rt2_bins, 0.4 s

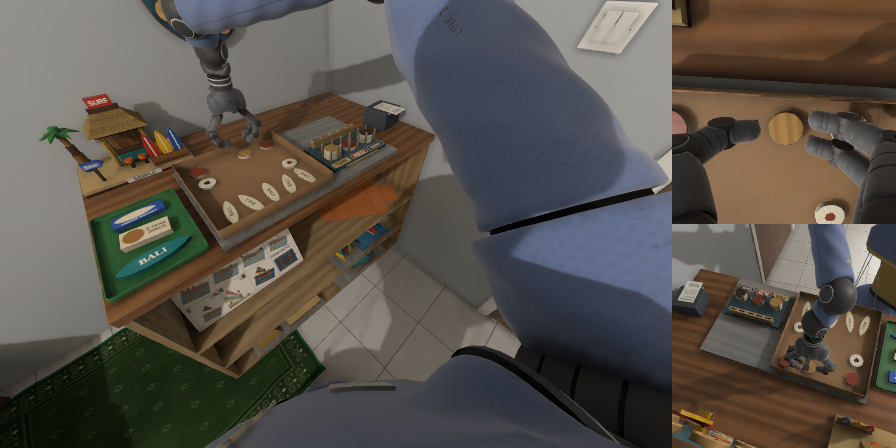R 921 141 67, 10 6 -99, 47 -88 -1, 48, tips 0 -36 159, 15 34 160, -15 35 160. Base. Camera 134 -20 455, 65 -15 -74, -23 -97 0

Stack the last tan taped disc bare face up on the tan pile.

0 127 125 128 120 143 127 174 128 128 128 128 128 128 128 128 128 128 128 128
